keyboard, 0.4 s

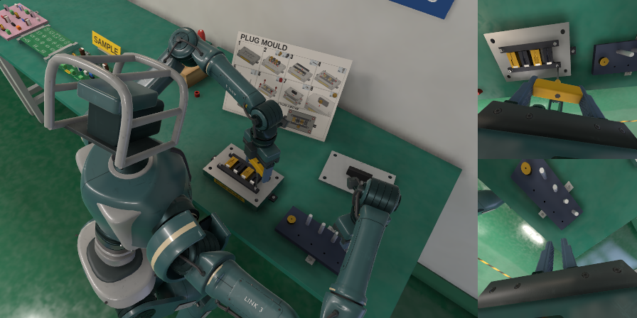R 285 762 341, 0 100 -1, 93 1 36, 16. L 70 784 577, -5 100 -3, 52 0 -85, 75. Base. Camera 944, 2 79 61, 100 -2 0

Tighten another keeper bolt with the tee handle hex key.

L> d3 f1 s1 q47 x10
